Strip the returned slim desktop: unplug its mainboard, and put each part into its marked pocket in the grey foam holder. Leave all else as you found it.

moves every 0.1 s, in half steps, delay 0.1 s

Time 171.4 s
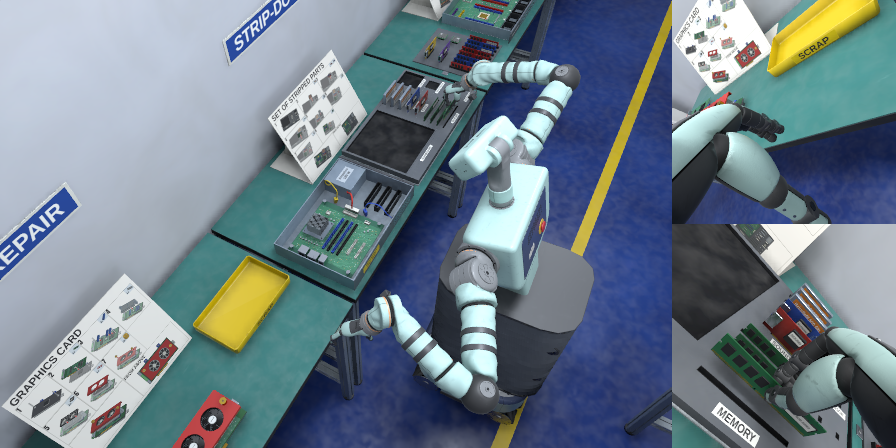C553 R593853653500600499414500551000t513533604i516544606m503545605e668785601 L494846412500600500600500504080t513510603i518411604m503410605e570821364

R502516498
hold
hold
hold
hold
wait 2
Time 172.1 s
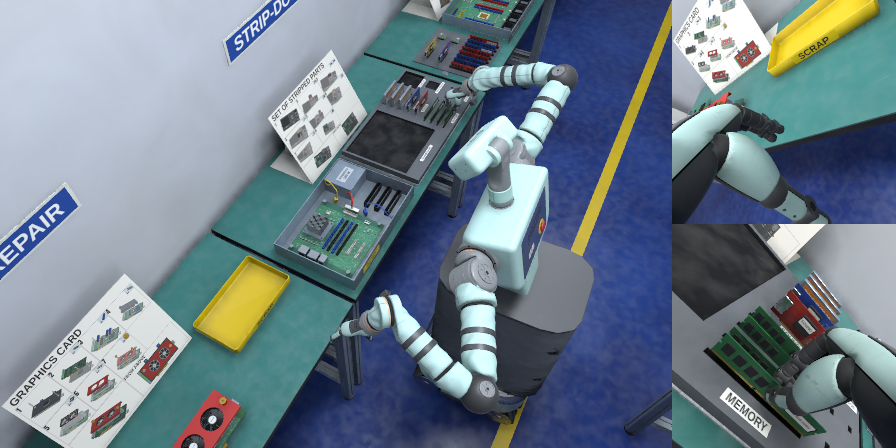C553 R593859653500600500414501551000t513533604i516544606m503545605e667785602 L494846413500600500600500504080t513510603i518411604m503410605e570821364

R500496498
hold
R500498498
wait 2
R502498498504500503500
R502500498505500505500
R503502496507500507500
R502502498507500507500
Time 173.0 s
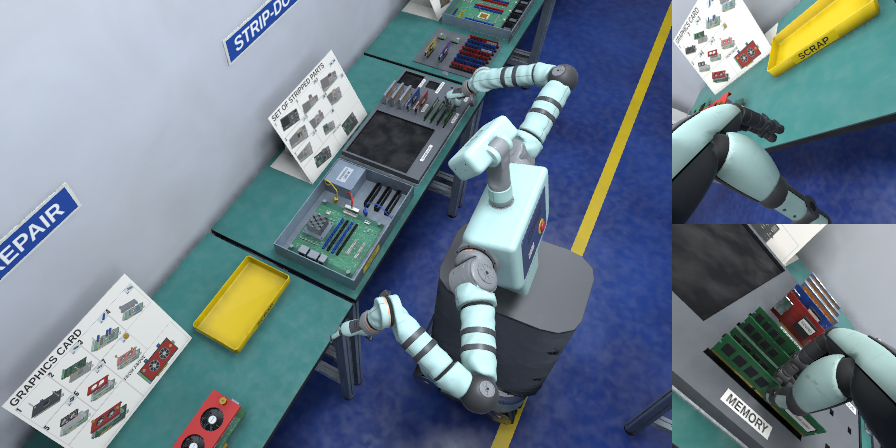C553 R593859653499600501414498551000t513533604i516544606m503545605e667785602 L494846413500600500600500504080t513510603i518411604m503410605e570821364

R502504498505500505500
R502506498
R502508498
R500508500
R500506500
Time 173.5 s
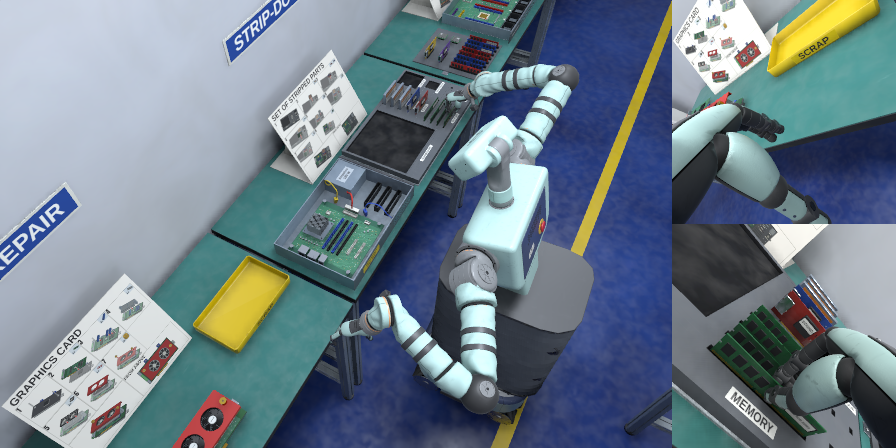C553 R593861653495600505414493551000t513533604i516544606m503545605e668785602 L494846413500600500600500504080t513510603i518411604m503410605e570821364

R502506498
R502506498
R502506498
R502504498
R502498500
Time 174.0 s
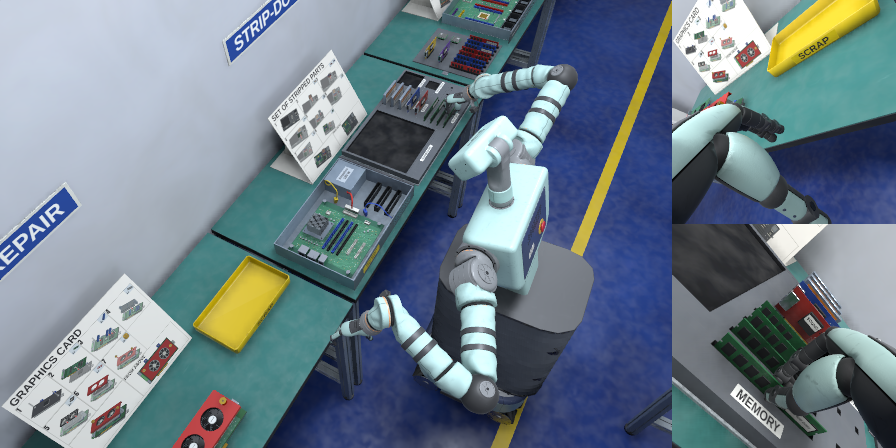C553 R593863653495600505414493551000t513534604i516544606m503545605e667785602 L494846412500600500600500504080t513510603i518411604m503410605e570821364

hold
R500498500
hold
hold
hold
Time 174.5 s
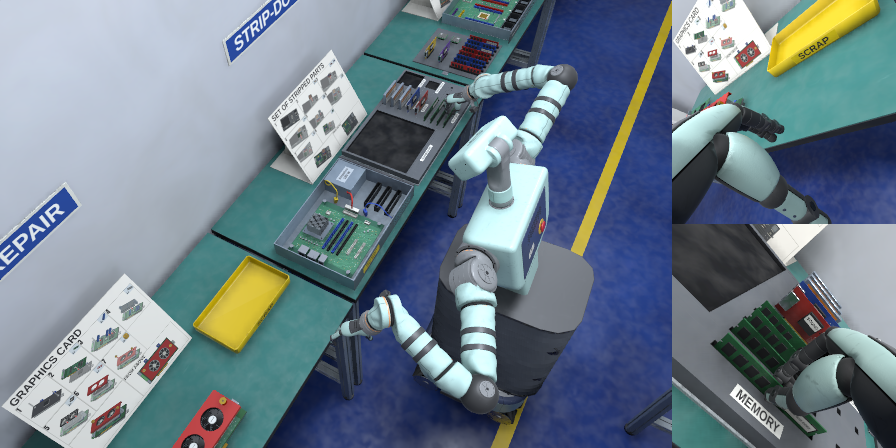C553 R593863653495600505414493551000t512534604i516544606m503545605e667785602 L494846413500600500600500504080t513510603i518411604m503410605e570821364

Rt501510496i500491497
R502496498t500504499i500496499m500498499
Rt500499500i500501500m500501500
Rt500499500
Rt500499500i500502500m500502500
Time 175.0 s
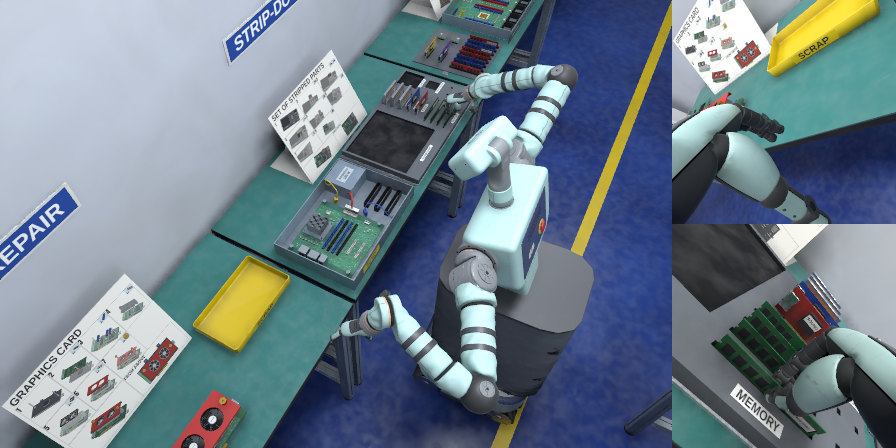C553 R593863653495600505414493551000t512532605i516545606m503546605e667785602 L494846413500600500600500504080t513510603i518411604m503410605e570821364

Rt500498500i500502500m500503500
Rt500496500i499505500m500505500
Ri500505500m500504500
Ri501504499
hold
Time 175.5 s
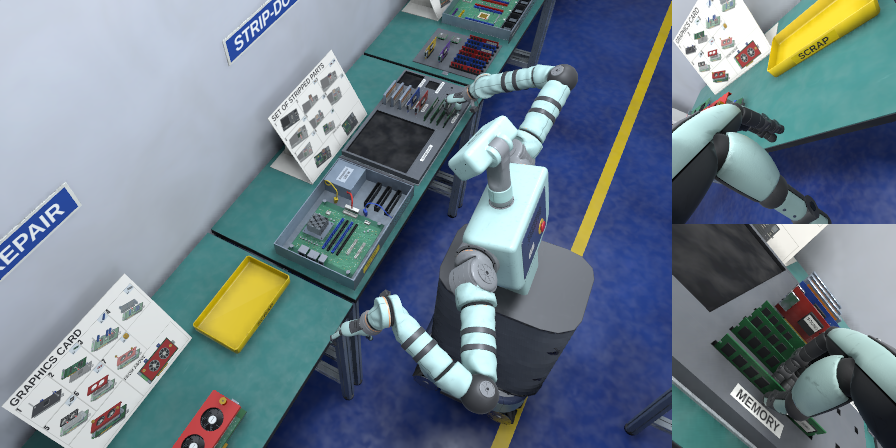C553 R593863653495600505414493551008t512528605i516550606m503550605e667785602 L494846413500600500600500504080t513510603i518411604m503410605e570821364

R500492500
R500486500i501500500
R502472498
R502454498
R502442498
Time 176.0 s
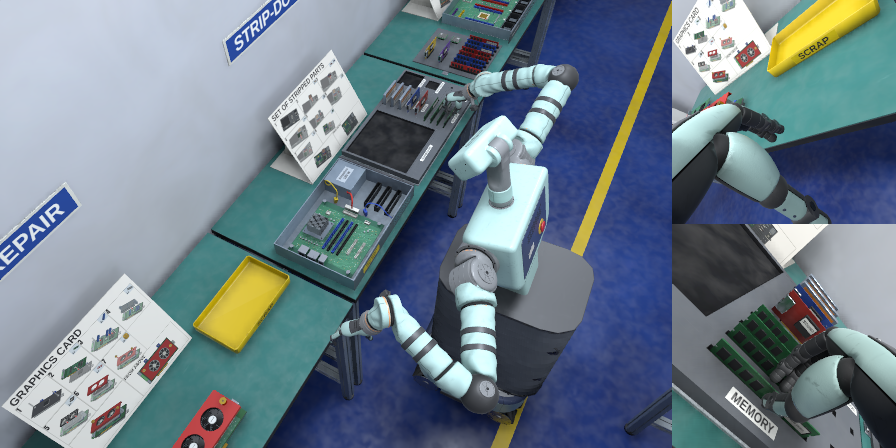C553 R593860653495600505414493551011t512528605i518551605m503551605e668784601 L494846413500600500600500504080t513510603i518411604m503410605e570821364

R502440498
R500446500
R500462500
R502478498
R502490498
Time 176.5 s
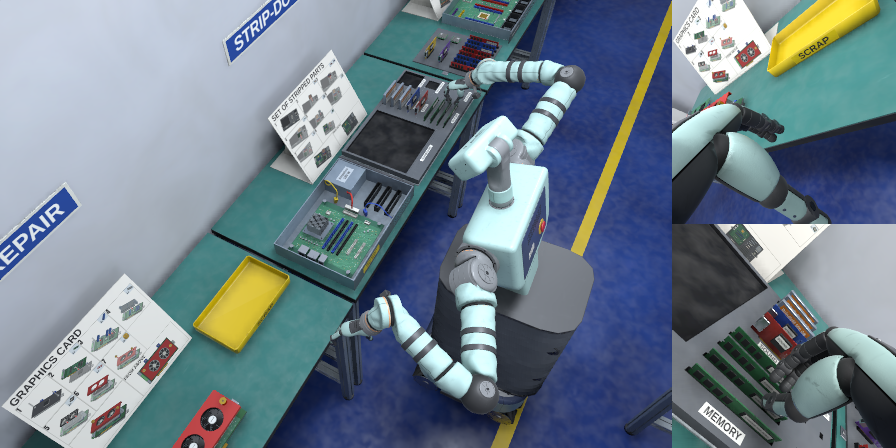C553 R593847653495600505414493551011t512527605i518551605m503551605e671783597 L494846412500600500600500504080t513510603i518411604m503410605e570821364

hold
hold
B502497503
B510489513
B521478527
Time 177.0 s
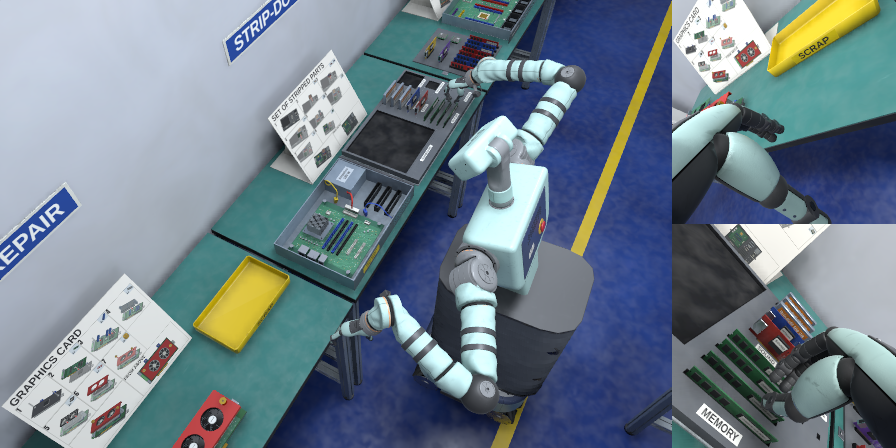C553 R593845653495600505414493550011t512527605i518551605m503551605e671782598 L494846412500600500600500504080t513510603i518411604m503410605e570821364

B529470537
B531467540
B527470536
B518480525
B508492511
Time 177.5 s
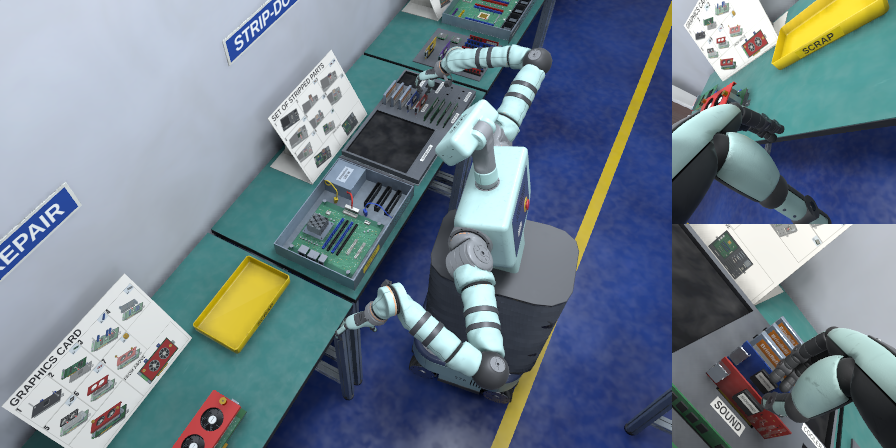C553 R565847670495600504408494539011t512527605i518551605m503551605e650783623 L497846418501600499599500516080t513510603i518411604m503410605e580821378

hold
hold
hold
hold
hold
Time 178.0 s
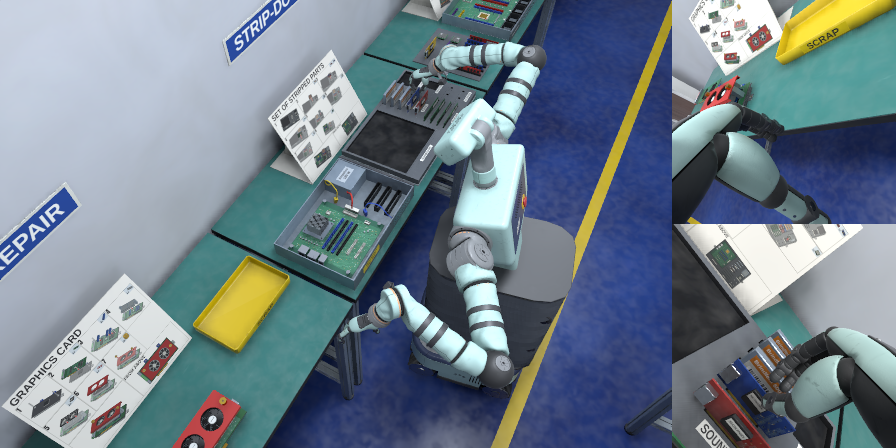C553 R561845669494600505408493537011t512527605i518551605m503551605e646782626 L499847416500600500598500518080t513510603i518411604m503410605e581821380

hold
hold
hold
hold
R496488497
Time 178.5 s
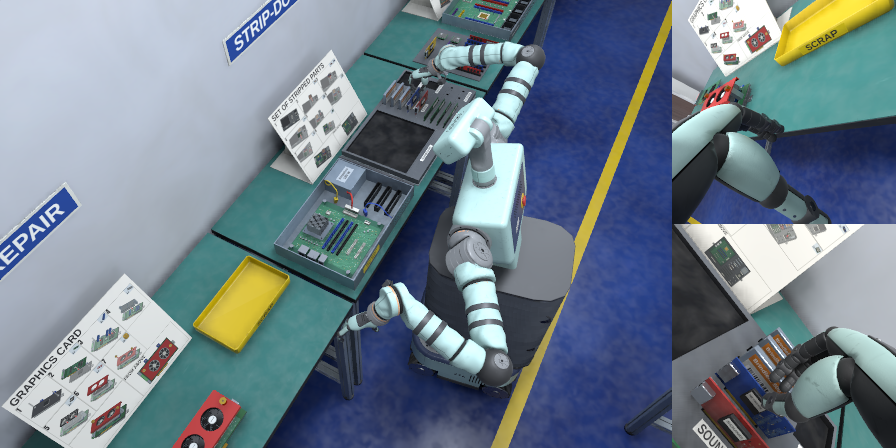C553 R561846669494600504408493537011t512527605i518551605m503551605e646782626 L499846417500600500598500518080t513510603i518411604m503410605e581821380

R488478489t500497500i500503500m500503500
R466482469t500491500i500508500m500508500
R443490448500502500500t500486500i500514500m500514500
R428494434t500483500i500517500m500517500
R419496428498502500500t500482500i500518500m500518500
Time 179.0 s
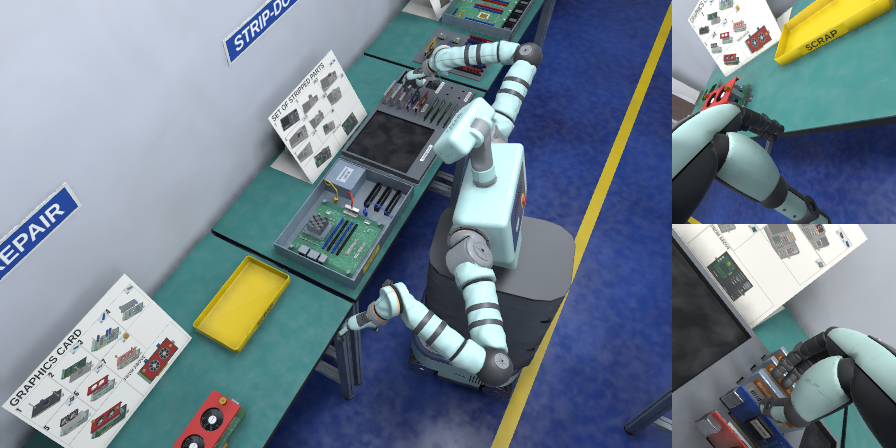C553 R553843663495600504408493538026t512520605i518559605m503559605e643781627 L499846417500600500598500518080t513510603i518411604m503410605e581821380

R419498428498502500500t500485500i500514500m500514500
R419498426500504500500
R422496423
R422496421498502502500
R424496421498502502500
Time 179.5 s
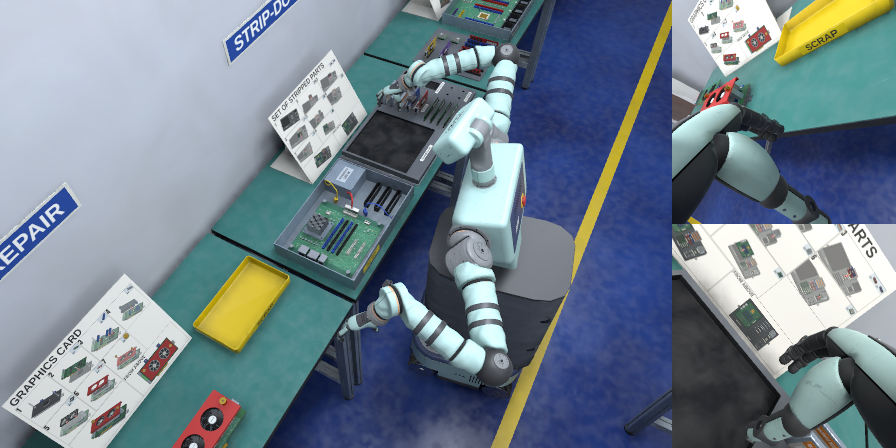C553 R531843643496600504409495540064t512501605i518578605m503578605e627789638 L499846417500600500598500518080t513510603i518411604m503410605e581821380

R425496419500502500500e396564530
R427498416500502500500
R430496414500502500500
R434498413498502500500
R437498410498502500500
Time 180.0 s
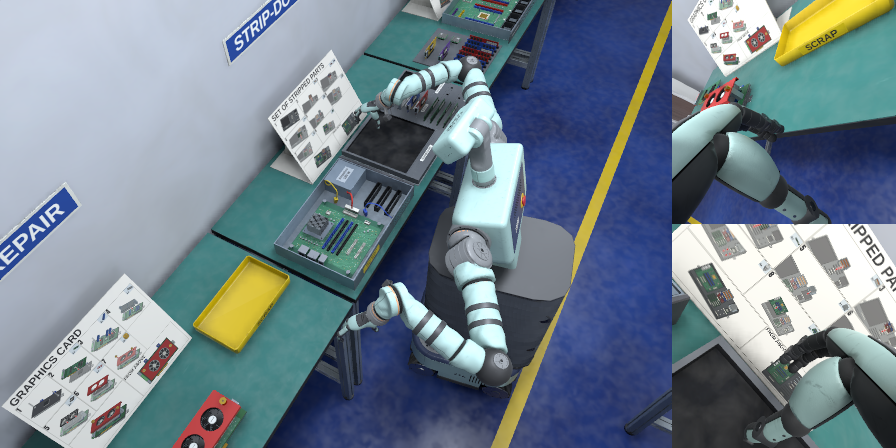C553 R510843620497600503410496542065t512500605i518578605m503578605e599806644 L498846417500600500598500518080t513510603i518411604m503410605e581821380

R441498408500502500500
R443496407500502500500
R446496405500502500500
R448498404500502500500
R452498403498502502500
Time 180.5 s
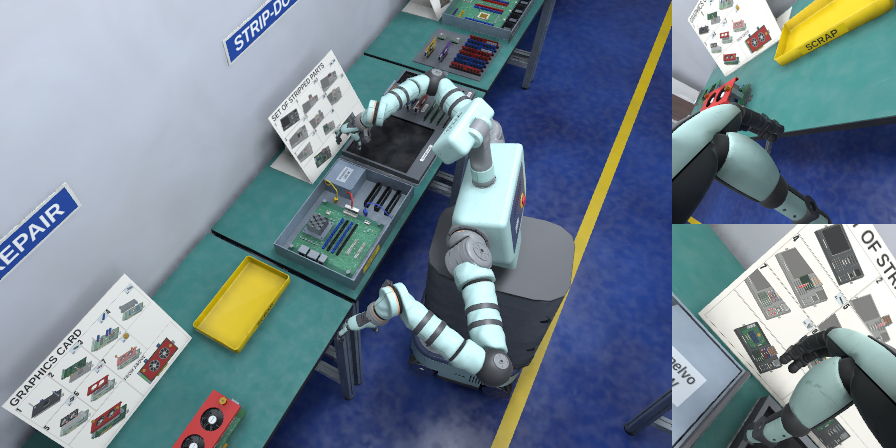C553 R493843595498600502411498545065t512500605i518578605m503578605e569810634 L498846417500600500598500518080t513510603i518411604m503410605e581821380

R457496401498502502500
R459496400500502500500
R459498400500502500500
R462498398498502502500
R464496397498502502500
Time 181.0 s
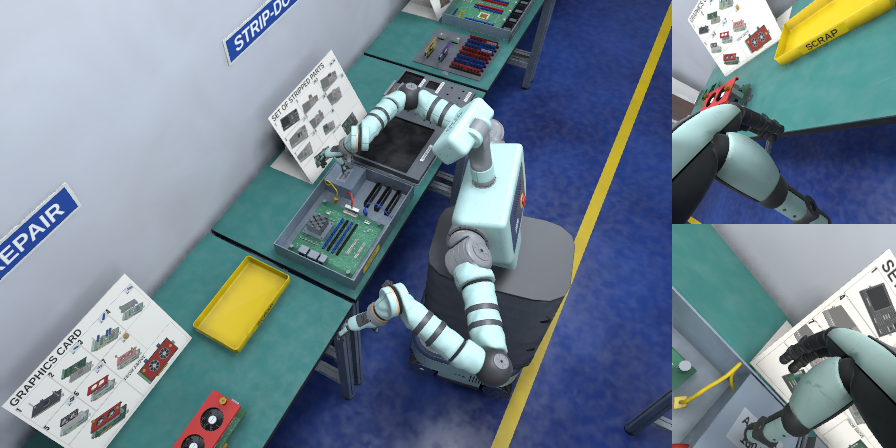C553 R480843567500600502412499547065t512500605i518578605m503578605e546808614 L498847417500600500598500518080t513510603i518411604m503410605e581821380

R468496398498502502500
R470496398498502502500
R470498398498502502500
R471504402498502502500
R477528422
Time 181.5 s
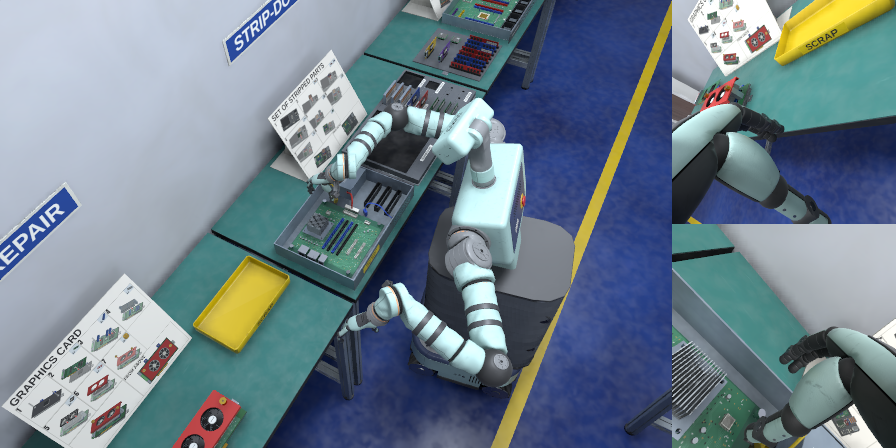C553 R470843537500600501413500549065t512500605i518578605m503578605e534805587 L498847417500600500598500518080t513510603i518411604m503410605e581821380

R486550448498500502500
R494550478
R498534498
R502516502
hold
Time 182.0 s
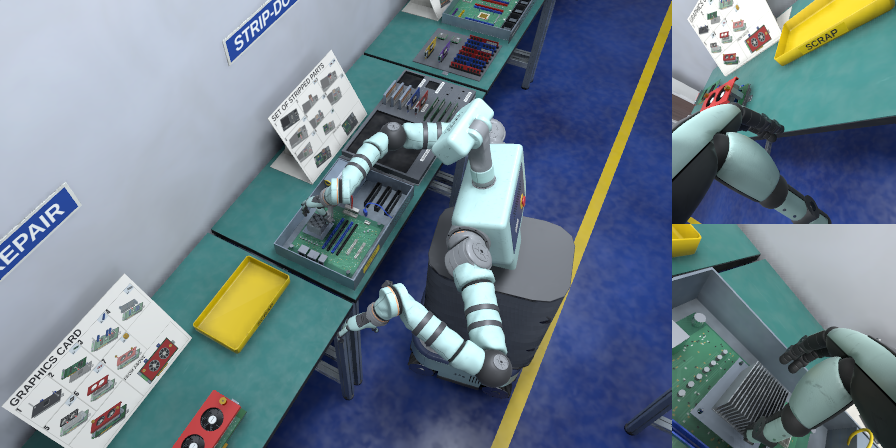C553 R466853525500600500413500550065t512500605i518578605m503578605e532811573 L498847417500600500598500518080t513510603i518411604m503410605e581821380

hold
hold
hold
hold
R503496505
R505496505
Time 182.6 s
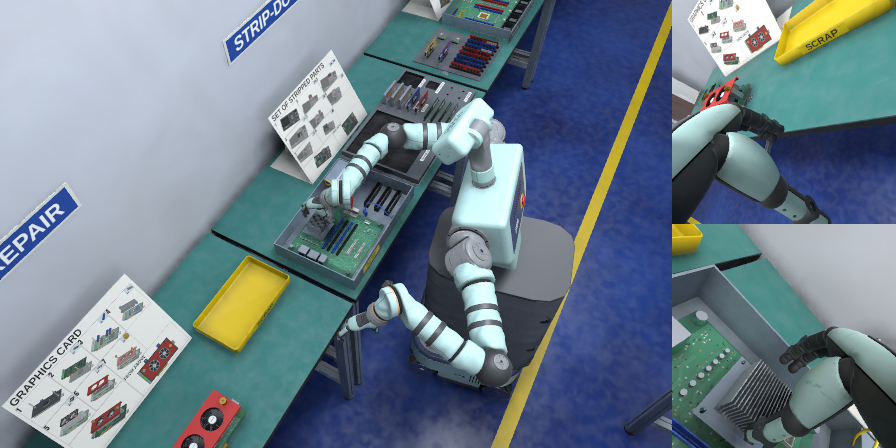C553 R466854525500600500413500549065t512500605i518578605m503578605e532812573 L498847417500600500598500518080t513510603i518411604m503410605e581821380

hold
hold
hold
R504504501
R504514501
R502522502
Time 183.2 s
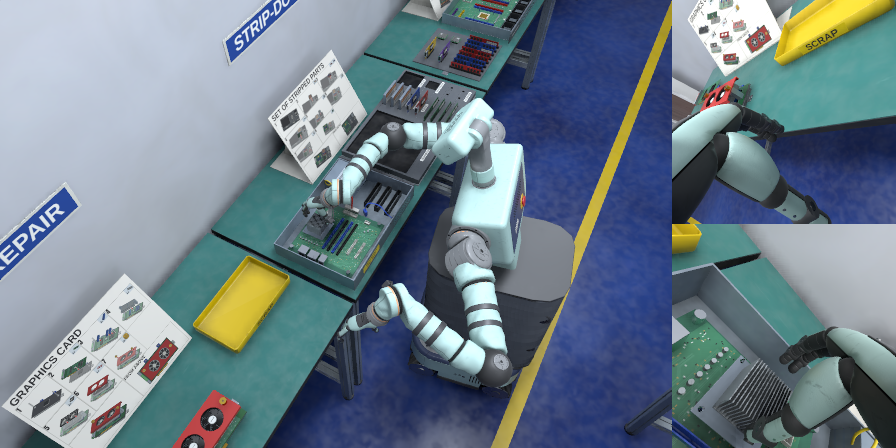C553 R466855525500600500413500549065t512500605i518578605m503578605e532812574 L498847417500600500598500518080t513510603i518411604m503410605e581821380

R502524502
R504522501500502500500
R504516499
R504508501
hold
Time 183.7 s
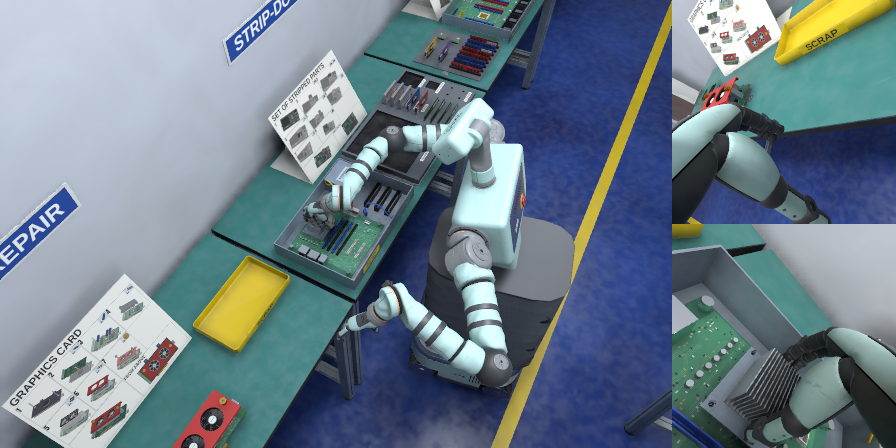C553 R466861525500600500414500550065t512500605i518578605m503578605e532816574 L498847417500600500598500518080t513510603i518411604m503410605e581821380

hold
Rt501502500i500497500m500497500
Rt501504500i500495500m500495500
Ri500495500m500495500
Rt500504500i500495500m500495500
Rt500504500i500495500m500495500
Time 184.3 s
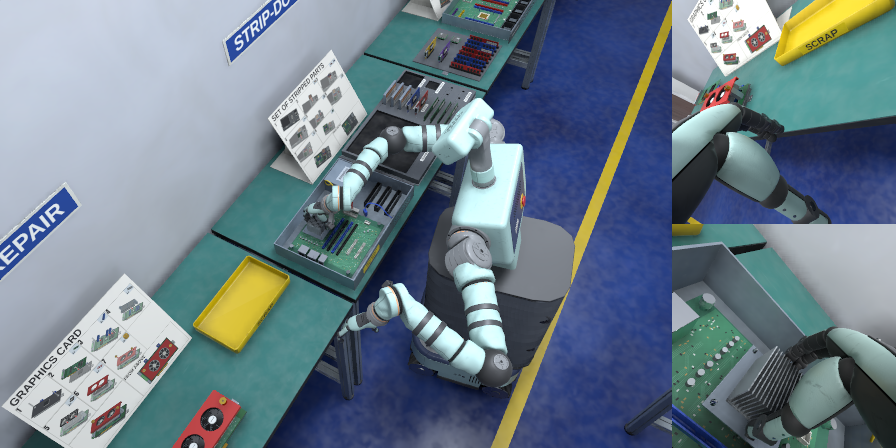C553 R466862525500600500414500550058t513503605i518574605m503574605e532816574 L498847417500600500598500518080t513510603i518411604m503410605e581821380

Rt500504500i500495500m500495500
R504498501t500504500i499500500m501500500
Rt500500499i500501500m500501500
Rt500506500i500495500m500497500
Rt500513499i500489499m500493499
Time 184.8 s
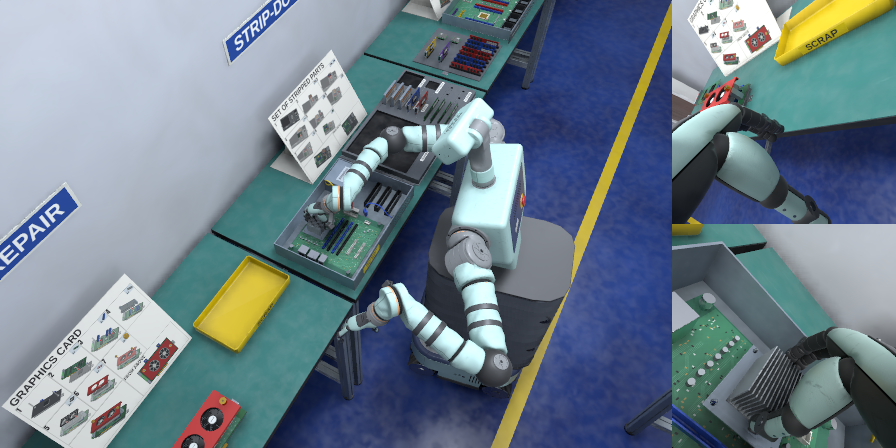C553 R466862525500600500414500550052t513507604i518572605m504572605e532816574 L498847417500600500598500518080t513510603i518411604m503410605e581821380

Rt501519499i499486499m500492499
Rt501518498
Rt501520497i500485498m500491498
Rt501519497
hold
R504496501m500491499
R504490501
R504482501
R504474501
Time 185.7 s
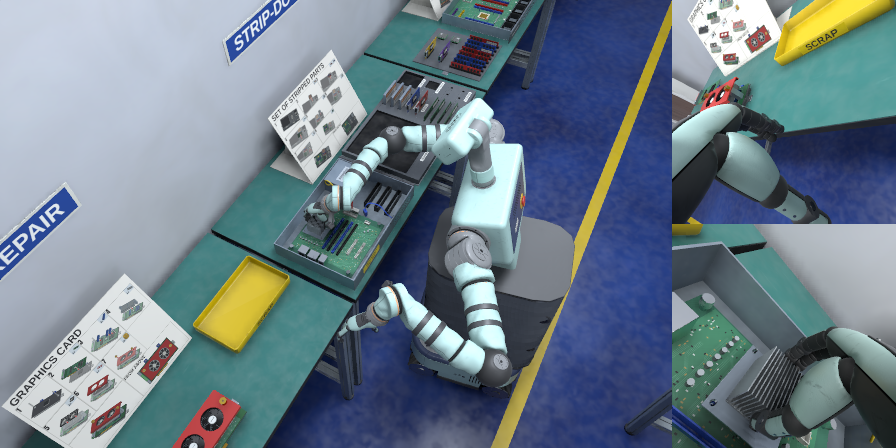C553 R466862525500600500414500550048t513508604i518569605m503570606e532816574 L498847417500600500598500518080t513510603i518411604m503410605e581821380

R504472501
R504474501
R502478500
hold
R502494502
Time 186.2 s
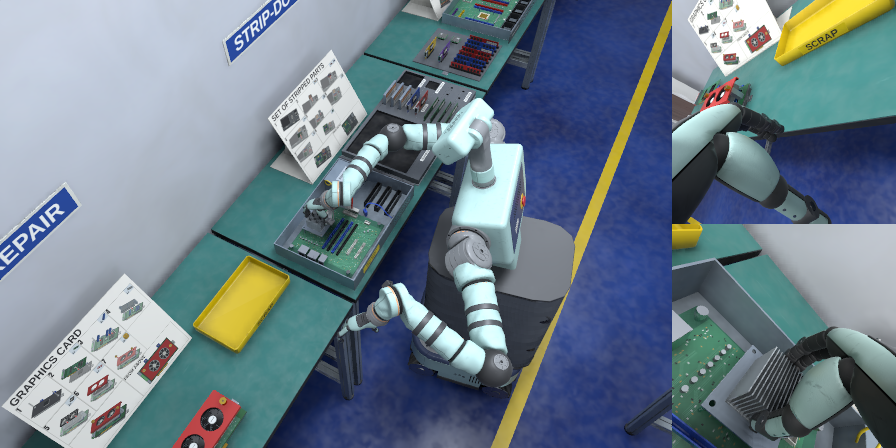C553 R466856525500600500414500550048t513508604i518569605m503569606e532813574 L498847417500600500598500518080t513510603i518411604m503410605e581821380

hold
hold
R504482503
R505468505
R511446515
R519430528
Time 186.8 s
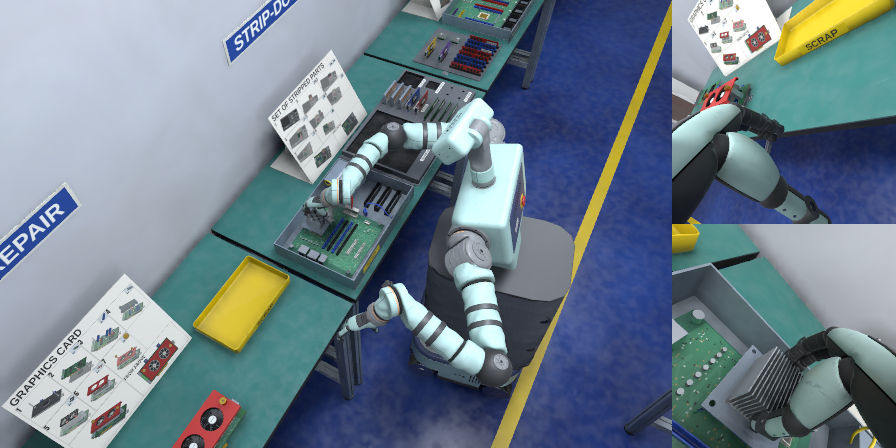C553 R466853525500600500414500550048t513508604i518569605m503569606e532811574 L498847417500600500598500518080t513510603i518411604m503410605e581821380

R531438557
R542456582
R548476594
R551490598
R551496598501500496500
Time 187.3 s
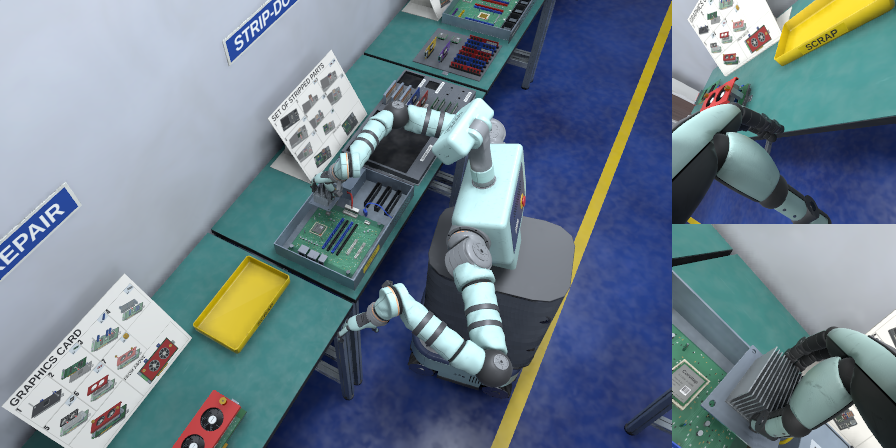C553 R474841542499600500413499550048t513508604i518569605m503569606e536804593 L499847417500600500598500518080t513510603i518411604m503410605e581821380

R551496598e547512591
R551498598e554512586
R551498598e562508584
R553496599
R553498599
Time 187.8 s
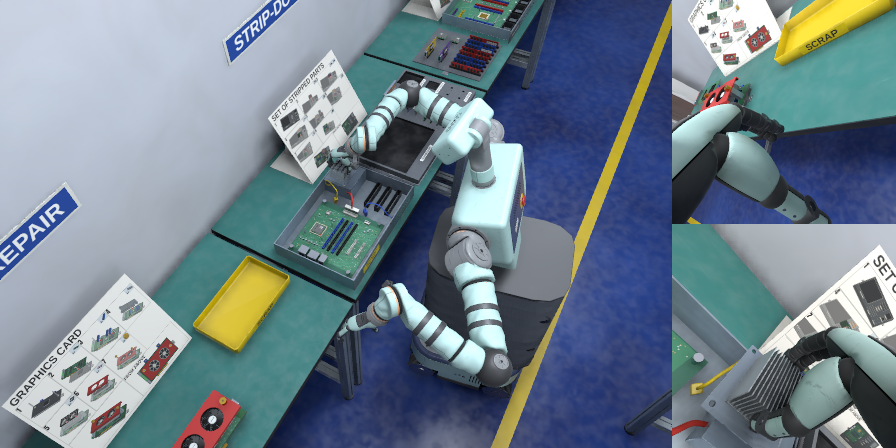C553 R488840569499600500413500550048t513508604i518569605m503569606e551805619 L498846417500600500598500518080t513510603i518411604m503410605e581821380

R551498598t502520498i499487499
R551498598
R551496600500502498500
R551496600
R551496598
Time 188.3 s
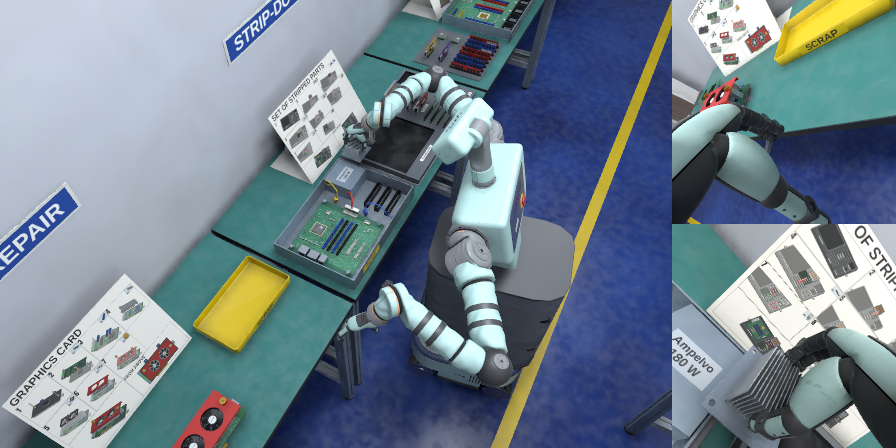C553 R501841596500600500414500550048t513508605i518569605m503569606e574806637 L498847417500600500598500518080t513510603i518411604m503410605e581821380

R552496596
R552498596
R549496598t500521497m501493498
R550496596
R550496596
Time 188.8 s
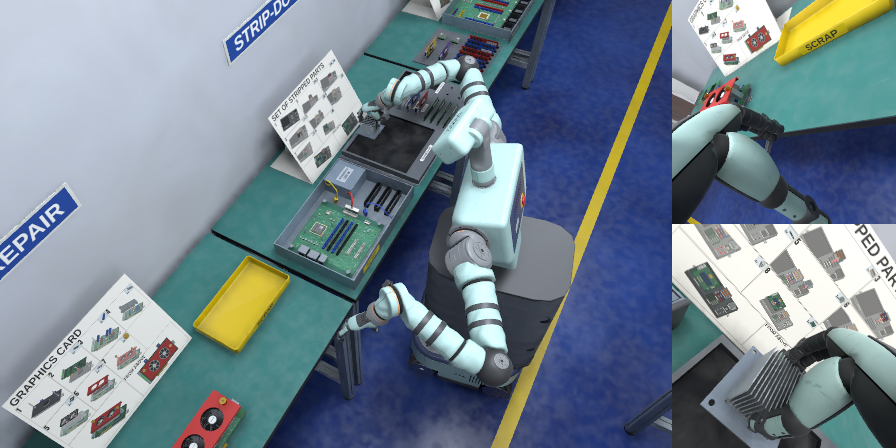C553 R515841623500600500414500550048t514508605i518569605m503569605e602803644 L499846417500600500598500518080t513510603i518411604m503410605e581821380

R550496596
R552496596
R552496596
R550496596
R550496594
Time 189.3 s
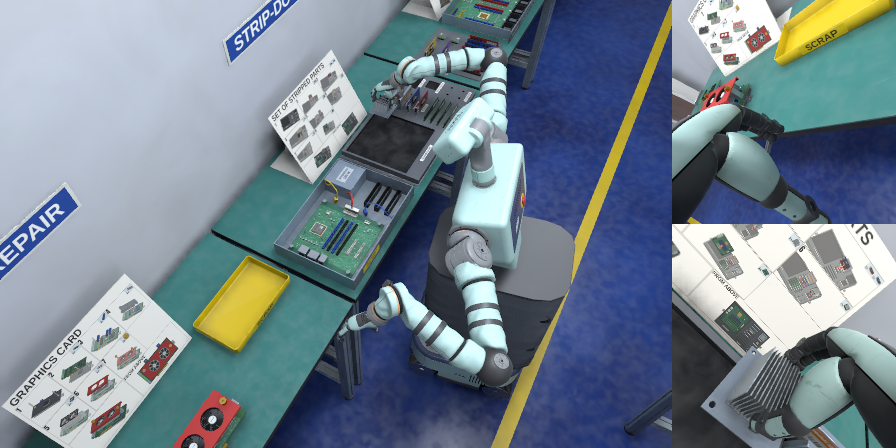C553 R528841650500600500414500550048t513508605i518569605m504569605e623793640 L499846417500600500598500518080t513510603i518411604m503410605e581821380

R550496594502502498500
R552496596
R552496596
R550496594
R550496594
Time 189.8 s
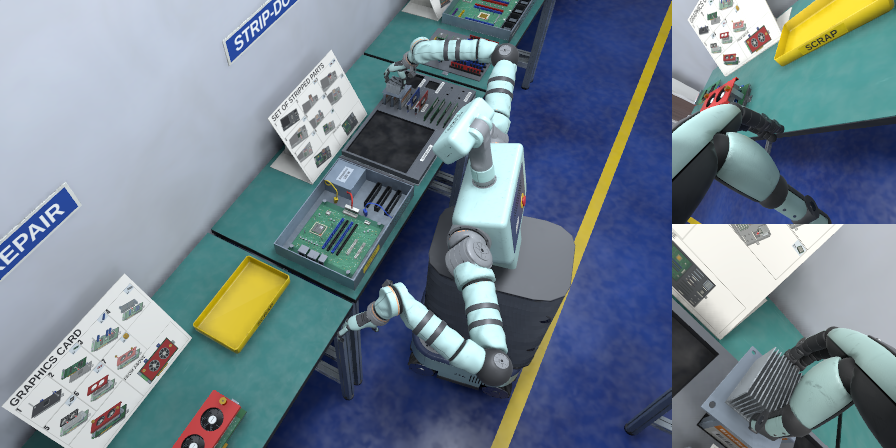C553 R542841676501600500414500551048t513508605i518569605m504569605e629788637 L499846417500600500598500518080t513510603i518411604m503410605e581821380

R550496594
R550500594
R549514590
R542530582
R531552557
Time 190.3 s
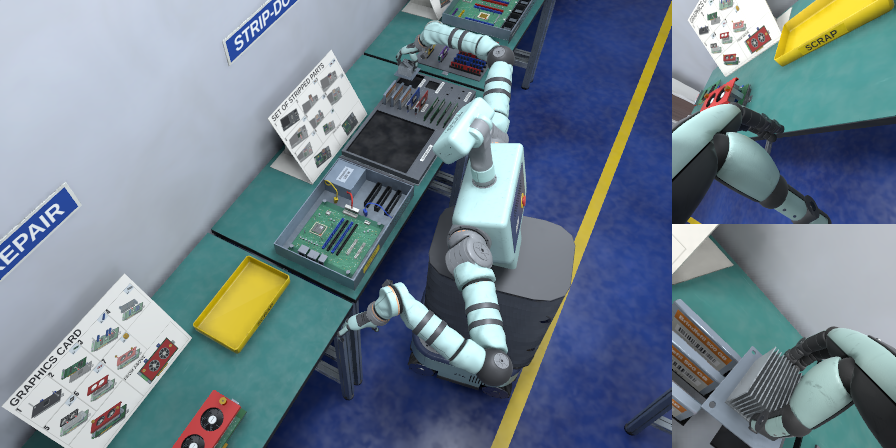C553 R555842703501600500414500551048t513508605i518569605m504569605e626793640 L499846417500600500598500518080t513510603i518411604m503410605e581821380

R518566530
R508554512
R502532500
R503514496
Rt502521497m500493499
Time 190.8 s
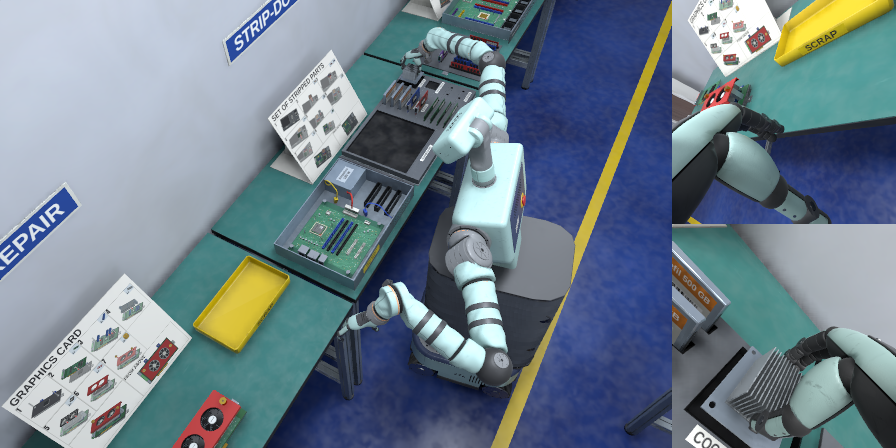C553 R559856712501600501414500551048t513508605i518569605m504569605e621800643 L499846417500600500598500518080t513510603i518411604m503410605e581821380

hold
hold
hold
hold
R499494494
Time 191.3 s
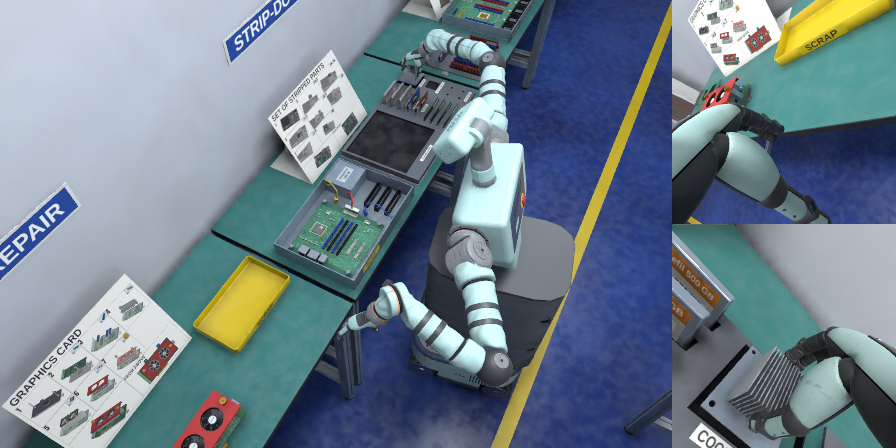C553 R559857712501600501414500551048t513508605i518569606m504569605e621800643 L499846417500600500598500518080t513510603i518411604m503410605e581821380

hold
R501494496
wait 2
R502496498
R502500498498500502500
R502502498495498503500
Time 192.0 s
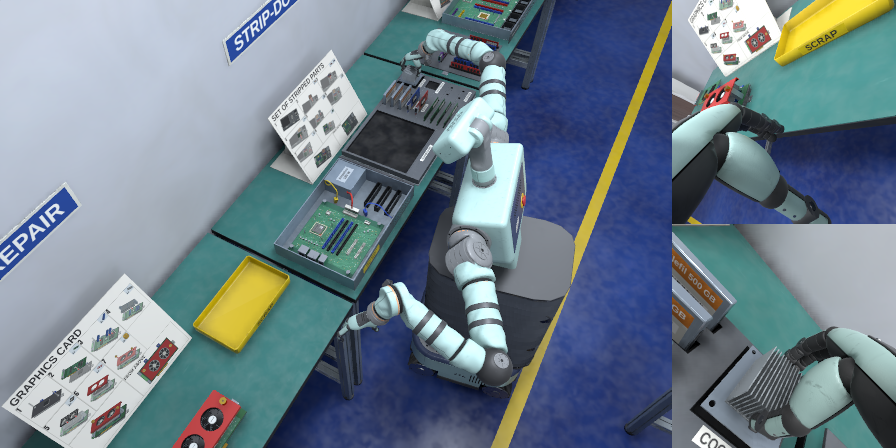C553 R559857711501600501414500551048t513508605i518569606m504569605e622799643 L499846417500600500598500518080t513510603i518411604m503410605e581821380

R502504500
R502506500
R502506498
R502504498
R500504498
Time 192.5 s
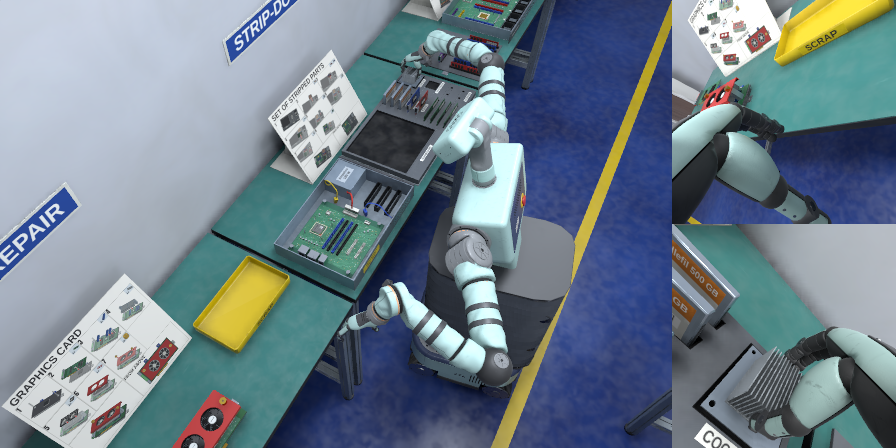C553 R559860712500600499414500550048t513508605i518569606m504569605e621801643 L499846417500600500598500518080t513510603i518411604m503410605e581821380

R500504498
R502506498
R502506498
R502504498
R501502496
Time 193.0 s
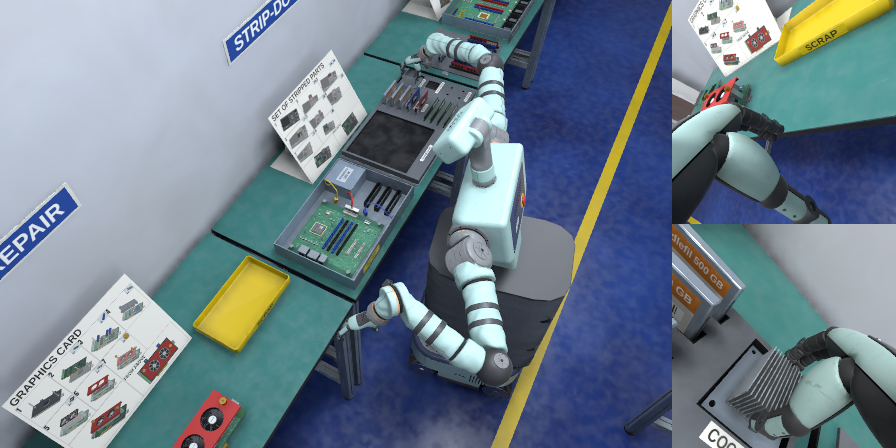C553 R559862712500600499414500550048t513508605i518569606m504569605e620802643 L499846417500600500598500518080t513510603i518411604m503410605e581821380

R500496498
hold
hold
hold
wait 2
R500496498t501517498i500489498m500494499
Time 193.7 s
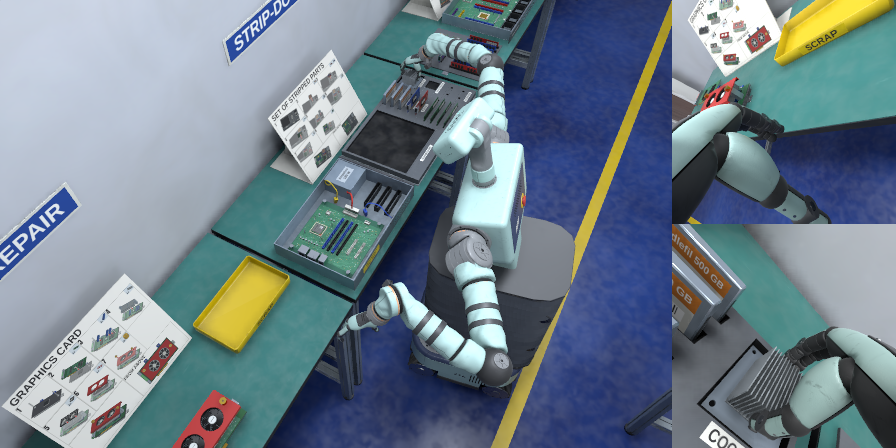C553 R559862712500600499414500551048t513508605i518569605m504569605e620802643 L499846417500600500598500518080t513510603i518411604m503410605e581821380

Rt500507500i500495500m500498500
Rt500499500i500501500m500501500
Rt500499500
Rt500499500i500502500m500502500
R502496498t500499500i500502500m500502500
Rt500496500i500505500m500505500
Rt500493500i500508500m500508500
Rt500494500i500507500
Rt500497500
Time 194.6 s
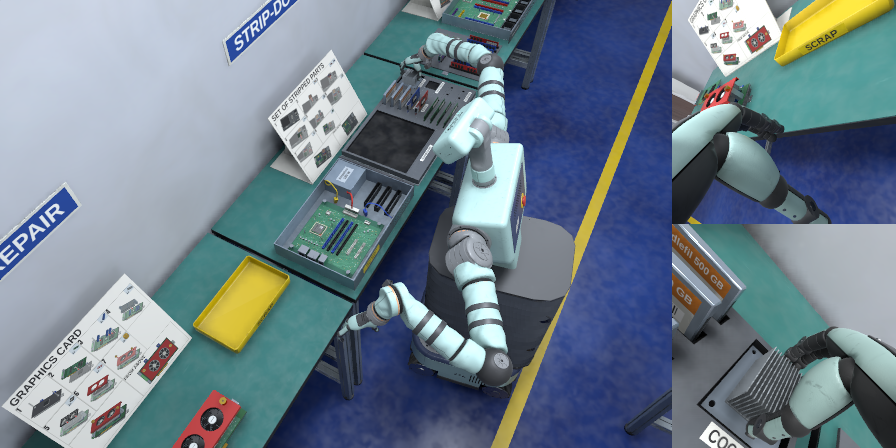C553 R559862712500600499414500550061t513502605i518575606m504575605e620802643 L499846417500600500598500518080t513510603i518411604m503410605e581821380

R502492498
R502484498
R500470498
R502458498
R502458498
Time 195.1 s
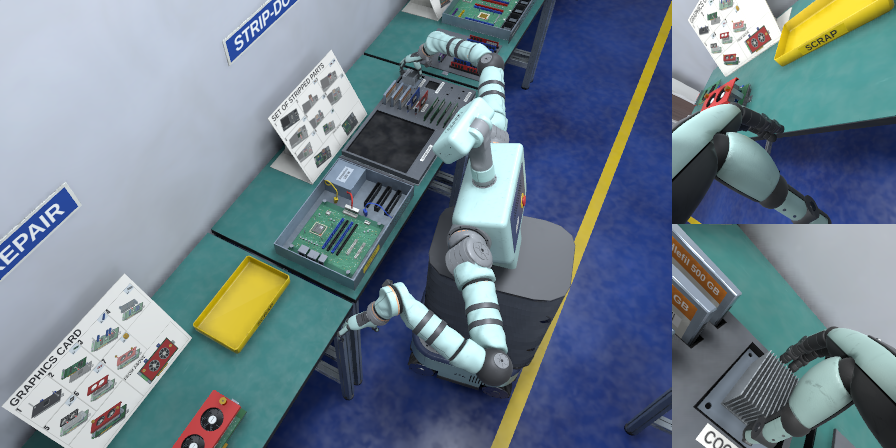C553 R559859712500600499414500550068t513499605i518579606m504579605e621801643 L499846417500600500598500518080t513510603i518411604m503410605e581821380

R500468498
R502480498
R502490498
hold
hold
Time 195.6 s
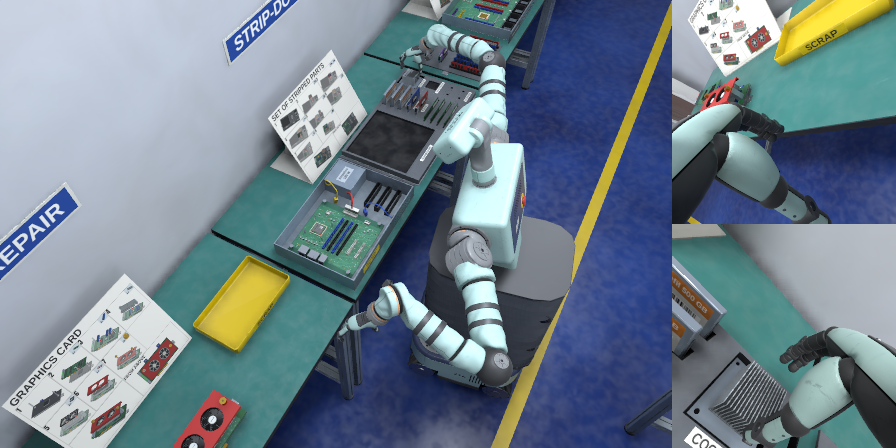C553 R559853712500600499414500550068t513499605i518579606m504579605e621799643 L499846417500600500598500518080t513510603i518411604m503410605e581821380

hold
Rt500499500i499502500m500495499
Rt500496500i498505500m500480493
Rt500493499i496507499m501463476
Rt500492498i496507498m501465464
Rt500494499m503479467
hold
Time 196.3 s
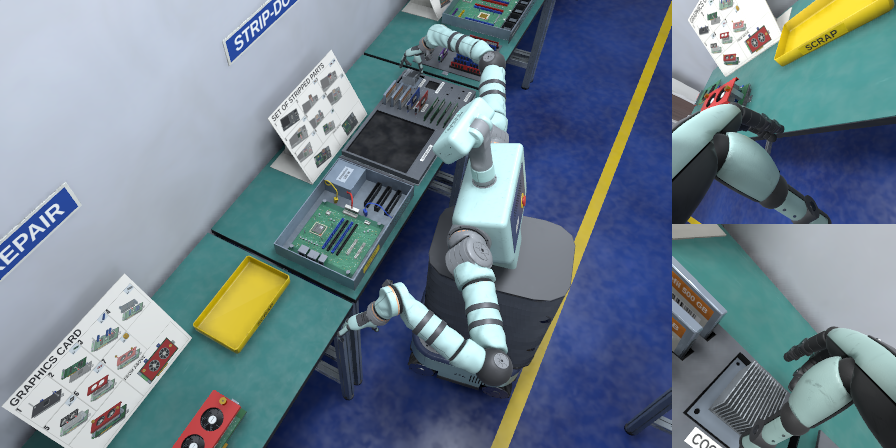C553 R559853712500600499414500550059t513493604i514586605m504544583e621799643 L499846417500600500598500518080t513510603i518411604m503410605e581821380

Rm500498492
Rm500499497
Rm500500498
hold
R500494498t500505501i500495501
R501482496
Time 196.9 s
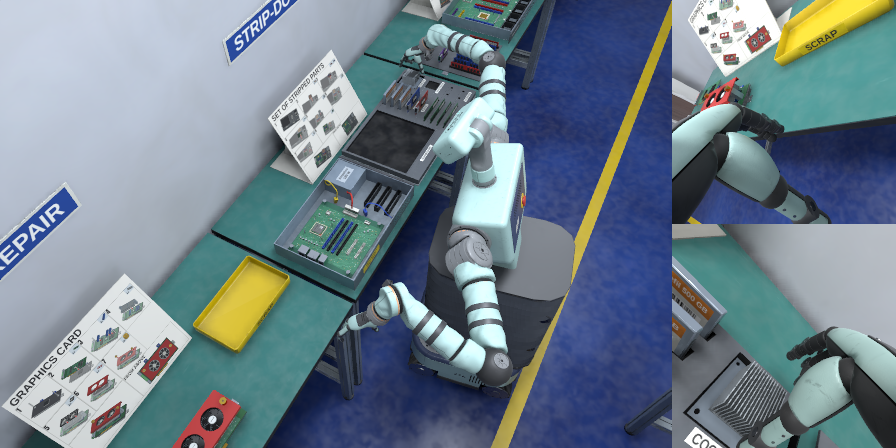C553 R559853712500600499414500550060t513489603i513589604m505537563e621799643 L499846417500600500598500518080t513510603i518411604m503410605e581821380

R497470487t500504501
R483466462
R468470434t500504500i499496500
R461480412t500507496i499489491
R455492401t500511491i500486487
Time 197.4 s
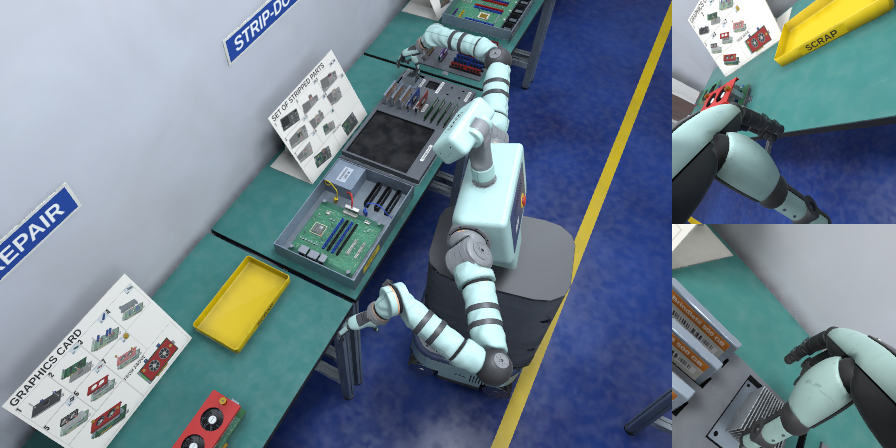C553 R554846702500600499414500551050t513496604i513581605m505537562e625794640 L499846417500600500598500518080t513510603i518411604m503410605e581821380

R449496398498500502500t500512487i501490488
R449498398t500510489i501491494
R451498398t500509494i500497498
R449498398t500502497i500496499
R449496398t500503499i500499499
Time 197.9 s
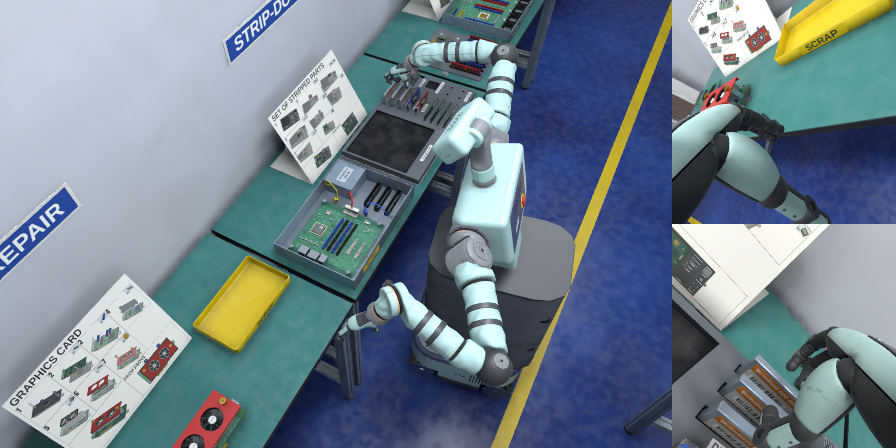C553 R540846674500600499414500551025t513513591i513565592m505537562e629788637 L499846417500600500598500518080t513510603i518411604m503410605e581821380

R451496398i500497499m500500499
R451496398i500499500m500499500
R451498398i500499500m500499500
R451498400t500503500i500496500m500500499
R451498400t500499500i500499500m500501500e434552523
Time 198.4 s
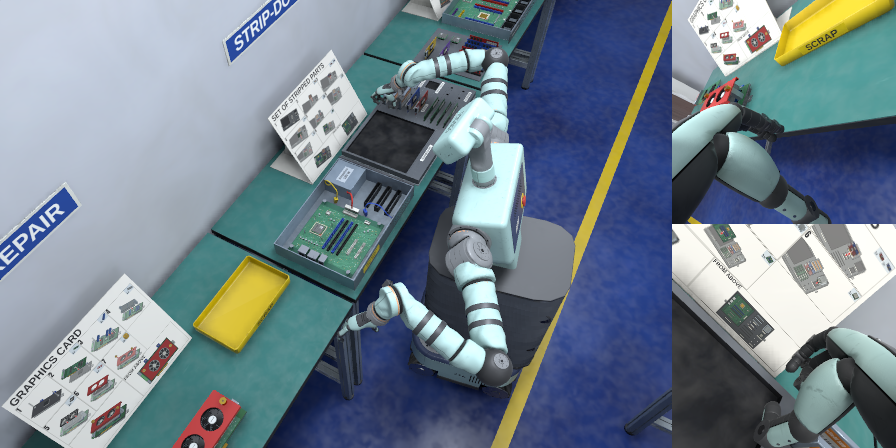C553 R526846646500600499414500551022t513515590i514563591m505536562e622794641 L499846417500600500598500518080t513510603i518411604m503410605e581821380

R451496398t500502500i500497500m500500499e421546517
R451496398t501500500i500502500m500500501e410546510
R451498398500498500500
R451498398
R451498398
